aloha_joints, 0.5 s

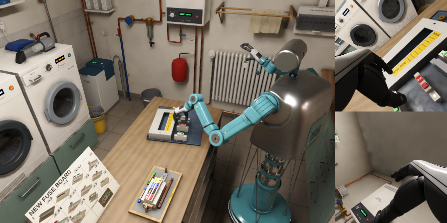R joints 38 61 -35 135 -29 -50 63, 529 -257 1294, 97 -12 -22, 25 32 91, 96, tips 15 -12 123, 21 106 124, 4 106 125. L joints 31 25 -8 101 3 -96 42, 531 366 986, 0 -1 -100, -79 -61 0, 36, tips 16 -11 124, 15 -81 125, 6 -43 74. Torso joints 387. Base. Camera -467 1245 2014, 64 -50 -58, -63 -78 -3
[0.533, 0.430, -0.147, 1.763, 0.046, -1.684, 0.741, 0.38, 0.016, -0.011, 0.124, 0.015, -0.081, 0.125, 0.006, -0.043, 0.074, 0.659, 1.070, -0.606, 2.363, -0.506, -0.869, 1.097, 1.00, 0.015, -0.012, 0.123, 0.021, 0.106, 0.124, 0.004, 0.106, 0.125, 0.387, 0.000, 0.000, 0.000]

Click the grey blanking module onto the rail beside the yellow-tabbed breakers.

[0.722, 0.223, -0.311, 1.492, -0.119, -1.648, 0.858, 0.37, 0.016, -0.011, 0.124, 0.015, -0.082, 0.125, 0.006, -0.043, 0.074, 0.658, 1.070, -0.606, 2.363, -0.508, -0.867, 1.099, 1.00, 0.015, -0.012, 0.123, 0.021, 0.106, 0.124, 0.004, 0.106, 0.125, 0.387, 0.000, 0.000, 0.000]
